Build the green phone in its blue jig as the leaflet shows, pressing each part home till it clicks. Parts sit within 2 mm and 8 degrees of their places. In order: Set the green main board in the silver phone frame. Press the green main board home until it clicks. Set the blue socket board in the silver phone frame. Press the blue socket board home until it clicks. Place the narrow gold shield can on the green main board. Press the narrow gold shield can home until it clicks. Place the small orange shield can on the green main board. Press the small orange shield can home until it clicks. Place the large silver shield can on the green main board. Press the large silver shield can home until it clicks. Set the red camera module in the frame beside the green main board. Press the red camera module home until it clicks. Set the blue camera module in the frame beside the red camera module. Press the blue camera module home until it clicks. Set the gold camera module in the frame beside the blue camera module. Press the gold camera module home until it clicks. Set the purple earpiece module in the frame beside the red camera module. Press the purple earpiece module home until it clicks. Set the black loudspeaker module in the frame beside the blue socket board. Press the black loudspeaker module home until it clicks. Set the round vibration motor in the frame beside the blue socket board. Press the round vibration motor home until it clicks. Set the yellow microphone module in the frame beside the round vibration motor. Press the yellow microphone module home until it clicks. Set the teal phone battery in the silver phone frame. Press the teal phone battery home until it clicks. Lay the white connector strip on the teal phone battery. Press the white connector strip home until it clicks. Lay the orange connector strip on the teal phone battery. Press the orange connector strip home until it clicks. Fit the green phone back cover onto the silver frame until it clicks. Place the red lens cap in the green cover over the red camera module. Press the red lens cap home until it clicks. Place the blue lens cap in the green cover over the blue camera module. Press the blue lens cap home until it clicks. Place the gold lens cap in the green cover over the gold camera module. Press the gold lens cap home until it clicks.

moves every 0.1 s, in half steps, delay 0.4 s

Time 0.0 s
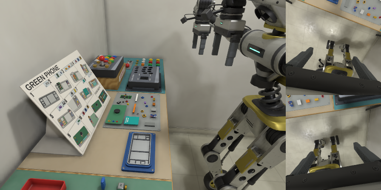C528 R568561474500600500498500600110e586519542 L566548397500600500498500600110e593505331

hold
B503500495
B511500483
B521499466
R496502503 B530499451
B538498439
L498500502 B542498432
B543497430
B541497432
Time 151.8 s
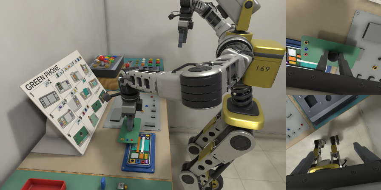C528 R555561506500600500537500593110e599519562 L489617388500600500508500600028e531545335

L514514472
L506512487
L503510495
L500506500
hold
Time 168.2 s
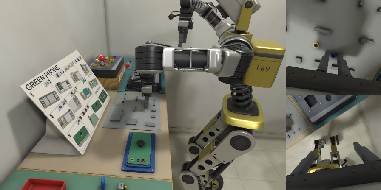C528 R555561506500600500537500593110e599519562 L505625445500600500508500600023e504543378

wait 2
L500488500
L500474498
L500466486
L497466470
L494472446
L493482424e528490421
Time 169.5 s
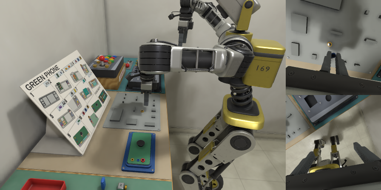C528 R555561506500600500537500593110e599519562 L504617434500600500508500600013e508539365

L490500392
L490502392
L488500393
L488500393
L488500393
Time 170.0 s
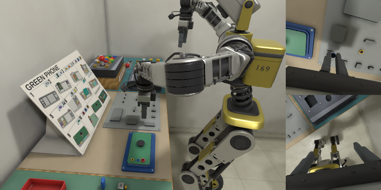C528 R555560506500600500537500593110e599519562 L501616406500600501508499600013e525542340

L490500392
L490502394e567528478
L490504404e551526486
L490508423
L494510444
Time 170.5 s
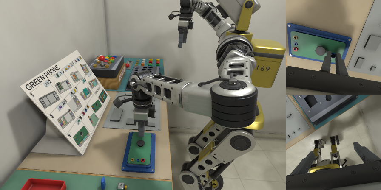C528 R555561506500600500537500593110e599519562 L499616377500600501508499600013e547550325

L497514464
L498512484
L499510496
L500506500
hold
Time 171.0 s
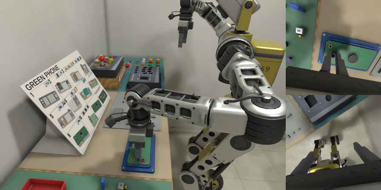C528 R555561506500600500537500593110e599519562 L497618354500600500508500600013e560555321

hold
hold
hold
hold
L500500502
hold
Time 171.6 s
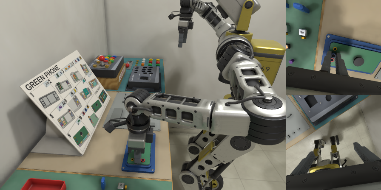C528 R555561506500600500537500593110e599519562 L496620352500600500508500600013e561555321

hold
hold
L500502500
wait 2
L500502500500500500510
L500502500500500500505
L500500500
L500494500
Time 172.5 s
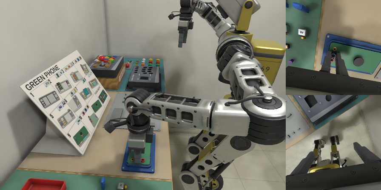C528 R555561506500600500537500593110e599519562 L496620352500600500508500600013e561555321

L500488500
hold
L498496500
L498500500
L498500500500500500482
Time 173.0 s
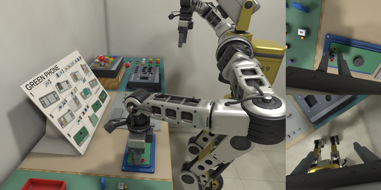C528 R555561506500600500537500593110e599519562 L496620352500600500508500600023e561555321

hold
hold
hold
L500502500
L500508500
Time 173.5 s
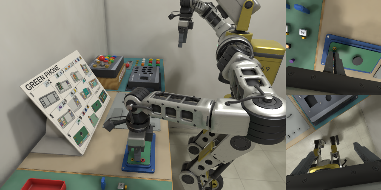C528 R555561506500600500537500593110e599519562 L496619352500600500508500600000e560555321

L500512500
L500516500
L502520500
L502524500
L502524500
hold
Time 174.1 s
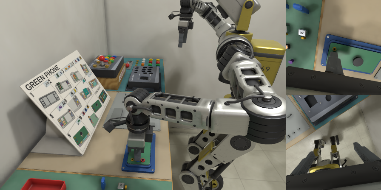C528 R555561506500600500537500593110e599519562 L496620353500600500508500600000e560555321

hold
L502504500
L502486502502500498525
L502480514
L501482530
L502492554
L503496576
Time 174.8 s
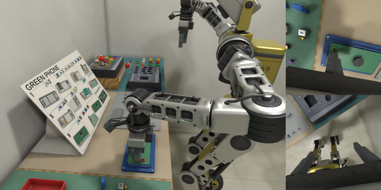C528 R555561506500600500537500593110e599519562 L496620353500600500508500600000e560555321

L504498592
L503500603
L504500607
L506500606
L506500606e419468551
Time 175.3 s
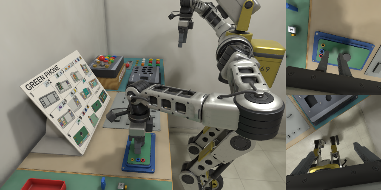C528 R555561506500600500537500593110e599519562 L497617363500600500508500600025e555553322

L506500608e415464563
L504500609
L504500607
L504498607
L506500604
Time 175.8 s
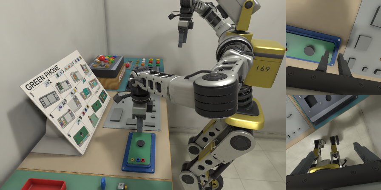C528 R555561506500600500537500593110e599519562 L498617391500600500508500600025e535546331

L504502592
L504506578e460490573
L502510556
L501510534
L500506516
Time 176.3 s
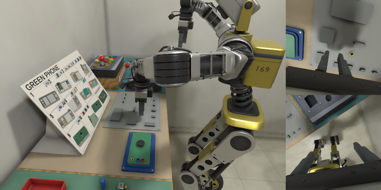C528 R555561506500600500537500593110e599519562 L499617419500600500507500600025e515540353

hold
hold
hold
L500512500
L500524500
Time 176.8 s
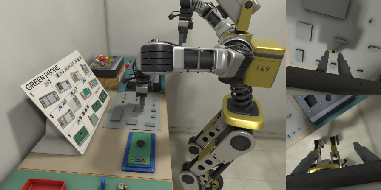C528 R555561506500600500537500593110e599519562 L500619433500600500507500600025e508539365

L500528500
L500524500
L500516500
L500510500
hold
hold
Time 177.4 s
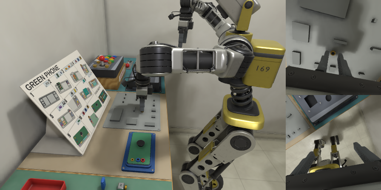C528 R555561506500600500537500593110e599519562 L500623433500600500508500600025e508541366

L498500500500500500483
hold
L500500500
hold
hold
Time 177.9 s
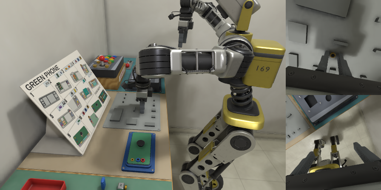C528 R555561506500600500537500593110e599519562 L500625433500600500508500600025e507542367

hold
L500488500
L500474498
L498466486
L497464470
L496472446
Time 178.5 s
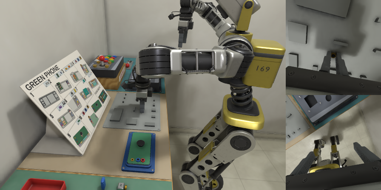C528 R555561506500600500537500593110e599519562 L500625433500600500508500600014e507542367

L493482424e538494432
L490492406e549504422
L489496399e558510418
L488500395
L490502394
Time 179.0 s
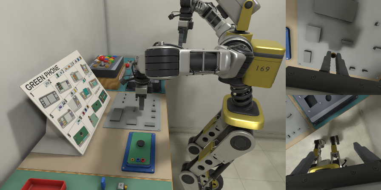C528 R555561506500600500537500593110e599519562 L499617424500600500508500600014e511539359

L490502392
L488500393
L488500395
L490500394
L490500392
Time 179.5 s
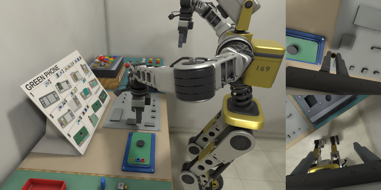C528 R555561506500600500537500593110e599519562 L496616397500600501508499600014e527543337

L488500397
L490504406e548524485
L492508422
L494512446
L497514464
